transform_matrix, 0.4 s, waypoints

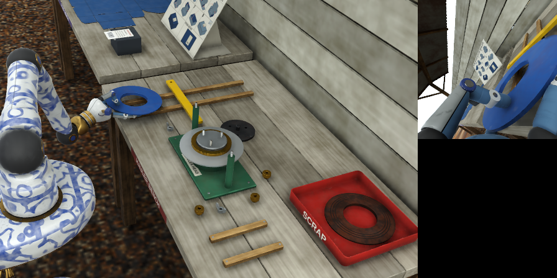R 433 466 99, 88 38 28, 25 11 -96, 131, tips 0 28 104, 74 62 138, -75 60 139. Base. Camera 81 -1032 1063, 34 72 -61, 92 -39 6
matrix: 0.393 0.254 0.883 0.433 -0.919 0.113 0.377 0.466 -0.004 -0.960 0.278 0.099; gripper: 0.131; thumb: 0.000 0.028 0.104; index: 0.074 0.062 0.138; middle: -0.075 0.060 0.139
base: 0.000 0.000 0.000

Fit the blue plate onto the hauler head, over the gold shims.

matrix: 0.392 0.287 0.874 0.445 -0.920 0.126 0.371 0.434 -0.004 -0.949 0.314 0.196; gripper: 0.116; thumb: 0.000 0.034 0.080; index: 0.070 0.039 0.147; middle: -0.071 0.040 0.147
base: 0.000 -0.001 0.000
